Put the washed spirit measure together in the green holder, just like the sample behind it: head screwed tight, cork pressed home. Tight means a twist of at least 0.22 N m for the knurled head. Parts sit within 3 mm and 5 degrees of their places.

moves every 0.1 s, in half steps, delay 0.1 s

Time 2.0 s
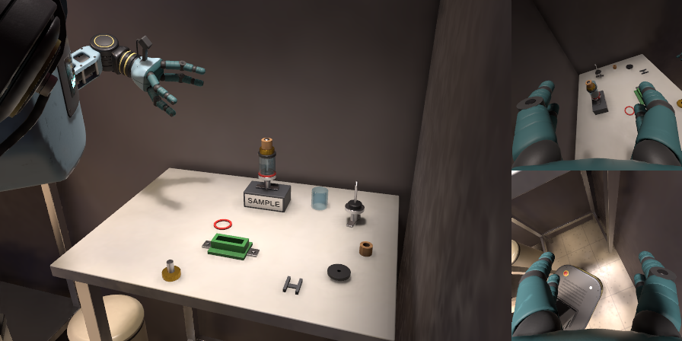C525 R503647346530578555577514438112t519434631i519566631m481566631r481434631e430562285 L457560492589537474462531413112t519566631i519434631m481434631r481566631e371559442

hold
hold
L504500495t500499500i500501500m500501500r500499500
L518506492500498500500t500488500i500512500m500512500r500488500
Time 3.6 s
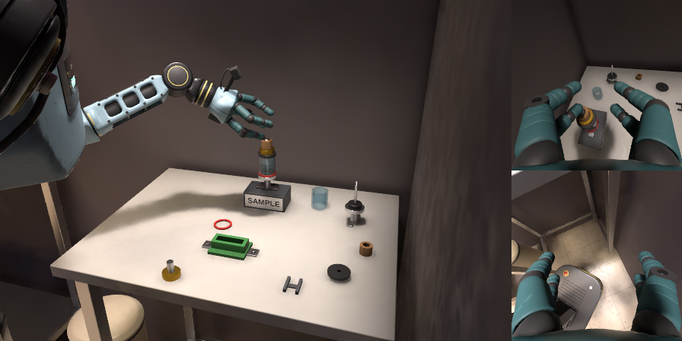C525 R502647346530578555577514438112t519434631i519566631m481566631r481434631e430562285 L506579482587549505498513401037t519528630i519475629m481475629r481525629e391569443

L631542464488460513500
L631542464488460513500
L631542464488460513500
L629544463488462513500
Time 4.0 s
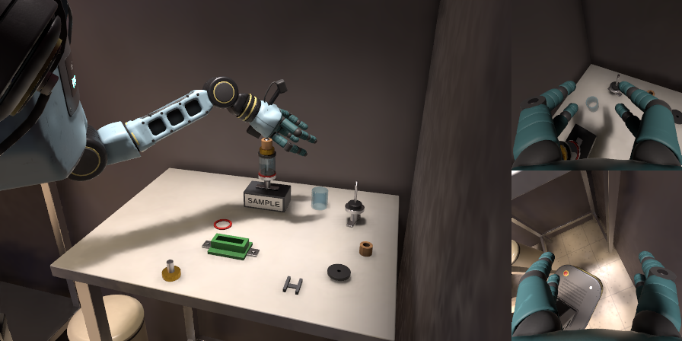C525 R503647346530578555577514438112t519434631i519566631m481566631r481434631e430562285 L528587478580556520520506402058t519537631i519463631m481463631r481537631e414574435

L627544463488464513500
L622546465489468511500
L613548466491472512500
L587546470492476510500e591452493
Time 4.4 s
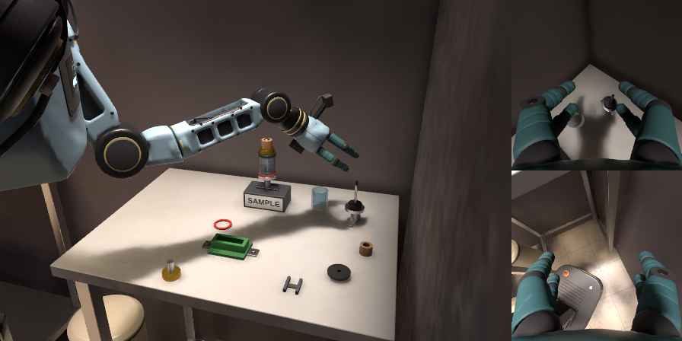C525 R503647346530578555577514438112t519434631i519566631m481566631r481434631e430562285 L549595473571563531539502408059t519538631i519463631m481463631r481537631e438570426

L559540476493480506500e563462510
L530528489497486503500e533478513
hold
hold
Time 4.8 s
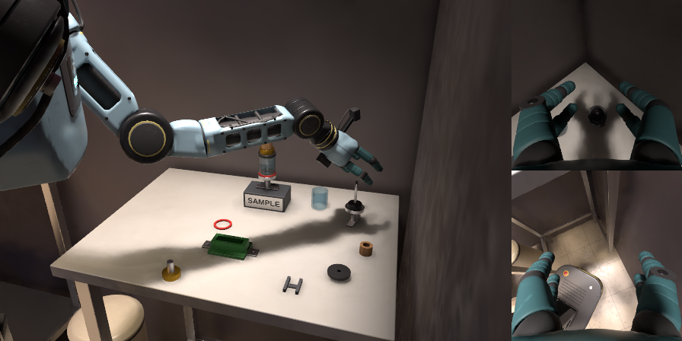C525 R503647346530578555577514438112t519434631i519566631m481566631r481434631e430561285 L559602470565567536548500412059t519538631i519463631m481463631r481537631e450563426

L498500499
hold
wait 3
L496498500
hold
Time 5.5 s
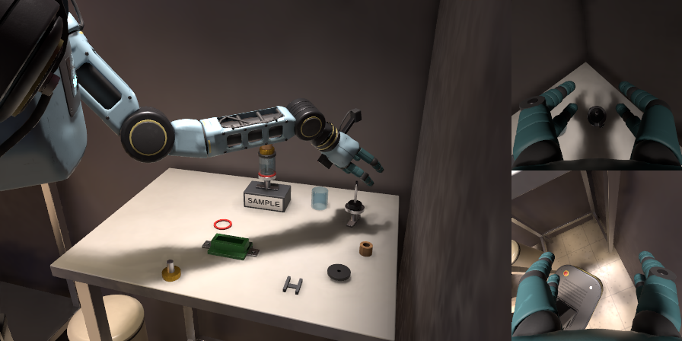C525 R503647346530578555577514438112t519434631i519566631m481566631r481434631e430562285 L559602470565567537549500413059t519538631i519463631m481463631r481537631e451563427

hold
hold
L496516500
L496536500
L496560500
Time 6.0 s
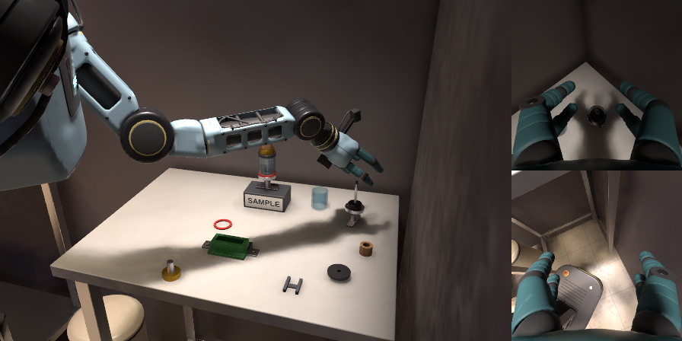C525 R503647346530578555577514438112t519434631i519566631m481566631r481434631e430562285 L559602470565567536549500413059t519538631i519463631m481463631r481537631e450563427

L497570501
L497566501
L496554500
L496542500
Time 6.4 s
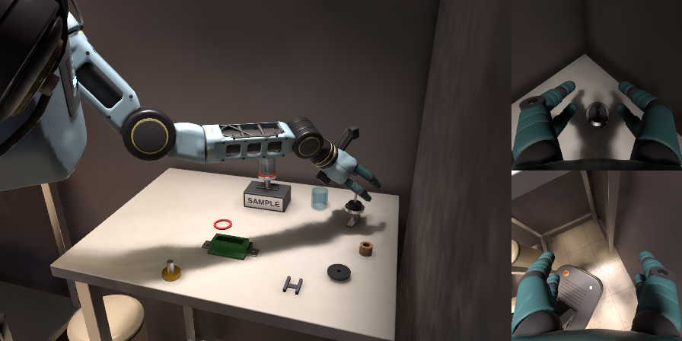C525 R503647346530578555577514438112t519434631i519566631m481566631r481434631e430562285 L559613470565567537549500413059t519538631i519463631m481463631r481537631e451562428

L496538500
L498532499
L498528499t500494500i500506500m500506500r500494500
L498518499t500488500i500512500m500512500r500488500
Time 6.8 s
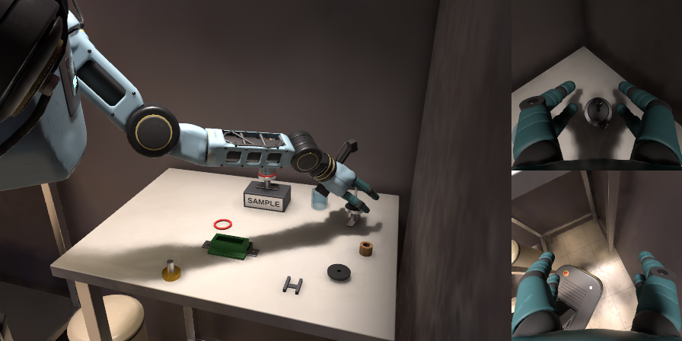C525 R503647346530578555577514438112t519434631i519566631m481566631r481434631e430562285 L559620471565567537549500413059t519538631i519463631m481463631r481537631e453561429

Lt500488500i500512500m500512500r500488500
L497504501t500489500i500512500m500512500r500488500
Lt500497499i500505499m500506499r500494499
Lt500494497i500511496m500514496r500486496
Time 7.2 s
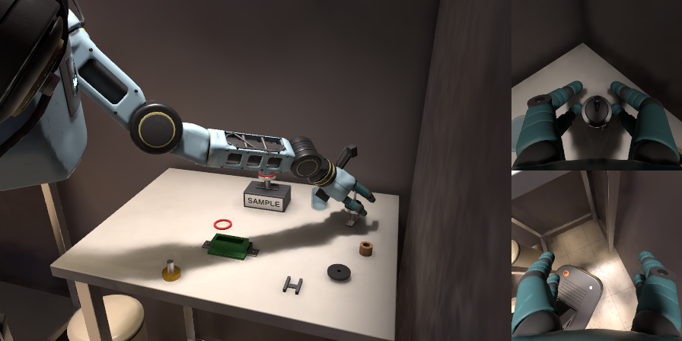C525 R503647346530578555577514438112t519434631i519566631m481566631r481434631e430562285 L559622470565567537549500413034t519525631i519474631m481472632r481529632e454560429

Lt500490495i500518493m500523492r500477492
Lt500489496i500518493m500525491r500475491
Li500512496
Li500504499
